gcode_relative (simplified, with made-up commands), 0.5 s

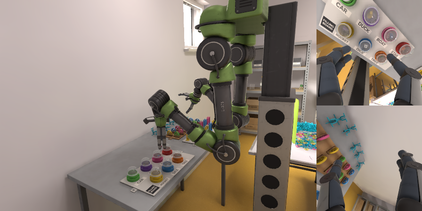R 515 -355 224, 86 -27 -43, 42 -12 90, 126, tips 0 -75 146, 12 74 147, -12 74 147. L 352 211 151, 0 0 -100, 55 -83 0, 84, tips 0 51 146, 12 -50 147, -12 -50 147. Base. Camera -166 953 532, 57 -80 -21, -82 -57 -6

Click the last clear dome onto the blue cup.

T2 G91 G1 X64.2 Y-0.4 Z28.0 A-0.2 B-0.2 C16.3 S84.7
